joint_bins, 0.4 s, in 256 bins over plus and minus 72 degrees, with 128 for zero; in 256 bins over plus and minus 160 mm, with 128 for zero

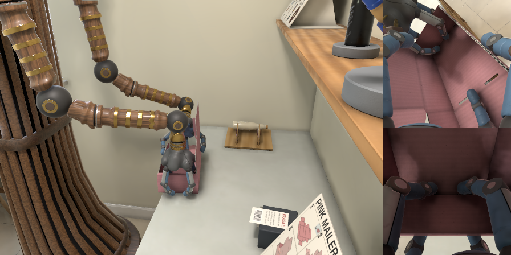R joints -15 6 -3 75 0 -82 56, 554 -92 785, 0 0 -100, 79 -62 0, 54, tips 0 -37 178, 37 0 179, 0 37 179, -36 0 178. L joints -49 5 72 67 56 -92 -33, 521 110 843, 12 -89 -44, -99 -7 -11, 157, tips 0 87 179, 86 0 179, 0 -90 179, -72 0 179. Torso joints 630. Base. Camera 804 -1079 1490, -18 90 -40, 98 19 -2

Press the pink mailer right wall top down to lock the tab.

127 126 128 130 128 127 135 71 128 128 128 128 128 128 128 128 128 128 128 128 146 138 124 120 111 117 118 185 128 128 128 128 128 128 128 128 128 128 128 128 128 128 128 128
